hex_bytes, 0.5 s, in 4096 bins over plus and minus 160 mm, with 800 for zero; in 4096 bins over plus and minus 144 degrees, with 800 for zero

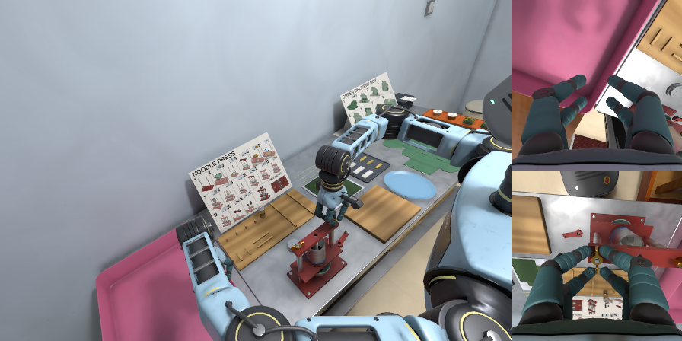R 131 604 498, 0 100 0, -78 0 -63, 10, tips 18 -14 130, 19 12 131, -19 12 131, -19 -9 131. L -226 657 358, 0 100 0, 50 0 87, 28, tips 18 22 131, 19 -22 131, -19 -23 131, -19 23 131. Base. Camera 832, -11 61 79, 98 17 0

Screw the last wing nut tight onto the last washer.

7FE8077FD801801823FFF8009467508006276BD8006206BD8009B06AD800800800800800800BEA800800800800800800800800800800800800800800800
